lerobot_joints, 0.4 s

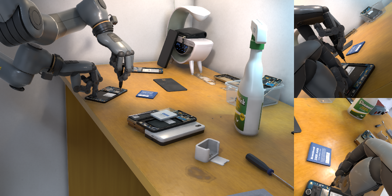R joints 20 8 -34 78 -16 -106 114, 540 -183 62, 1 0 -100, 14 -99 0, 0, tips 20 40 122, 24 54 124, 6 55 124, -14 43 56. L joints 10 1 -66 65 -66 -45 97, 465 -154 16, 46 -13 -88, -85 23 -48, 0, tips 23 -44 81, 23 -38 119, 6 -44 75, -13 -40 67. Torso joints 722. Base. Camera -174 -1048 377, 65 68 -32, 73 -68 4
{"right_j1.pos": 20.2, "right_j2.pos": 7.6, "right_j3.pos": -33.6, "right_j4.pos": 77.7, "right_j5.pos": -16.2, "right_j6.pos": -105.8, "right_j7.pos": 113.6, "right_grip.pos": 0, "right_thumb_x.pos": 20.3, "right_thumb_y.pos": 40.3, "right_thumb_z.pos": 122.0, "right_index_x.pos": 24.1, "right_index_y.pos": 54.0, "right_index_z.pos": 124.0, "right_middle_x.pos": 5.6, "right_middle_y.pos": 55.3, "right_middle_z.pos": 124.3, "right_ring_x.pos": -13.6, "right_ring_y.pos": 43.1, "right_ring_z.pos": 56.3, "left_j1.pos": 10.4, "left_j2.pos": 1.0, "left_j3.pos": -65.8, "left_j4.pos": 65.2, "left_j5.pos": -66.4, "left_j6.pos": -45.4, "left_j7.pos": 97.3, "left_grip.pos": 0, "left_thumb_x.pos": 23.5, "left_thumb_y.pos": -43.8, "left_thumb_z.pos": 80.6, "left_index_x.pos": 22.8, "left_index_y.pos": -38.5, "left_index_z.pos": 119.3, "left_middle_x.pos": 5.6, "left_middle_y.pos": -43.7, "left_middle_z.pos": 75.1, "left_ring_x.pos": -13.1, "left_ring_y.pos": -40.5, "left_ring_z.pos": 66.6, "t1.pos": 722.1, "forward.pos": 0.0, "left.pos": 0.0, "turn_left.pos": 0.0}

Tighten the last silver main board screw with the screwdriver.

{"right_j1.pos": 20.3, "right_j2.pos": 7.6, "right_j3.pos": -33.4, "right_j4.pos": 78.2, "right_j5.pos": -16.1, "right_j6.pos": -106.4, "right_j7.pos": 113.0, "right_grip.pos": 0, "right_thumb_x.pos": 20.3, "right_thumb_y.pos": 61.7, "right_thumb_z.pos": 112.1, "right_index_x.pos": 23.1, "right_index_y.pos": 42.0, "right_index_z.pos": 119.0, "right_middle_x.pos": 5.6, "right_middle_y.pos": 42.2, "right_middle_z.pos": 118.2, "right_ring_x.pos": -13.5, "right_ring_y.pos": 43.2, "right_ring_z.pos": 56.3, "left_j1.pos": 10.7, "left_j2.pos": 0.8, "left_j3.pos": -65.8, "left_j4.pos": 63.9, "left_j5.pos": -66.5, "left_j6.pos": -45.2, "left_j7.pos": 97.9, "left_grip.pos": 0, "left_thumb_x.pos": 23.5, "left_thumb_y.pos": -43.9, "left_thumb_z.pos": 79.9, "left_index_x.pos": 22.8, "left_index_y.pos": -34.8, "left_index_z.pos": 117.6, "left_middle_x.pos": 5.6, "left_middle_y.pos": -43.6, "left_middle_z.pos": 75.6, "left_ring_x.pos": -13.1, "left_ring_y.pos": -40.5, "left_ring_z.pos": 66.5, "t1.pos": 721.6, "forward.pos": 0.0, "left.pos": -0.1, "turn_left.pos": 0.0}
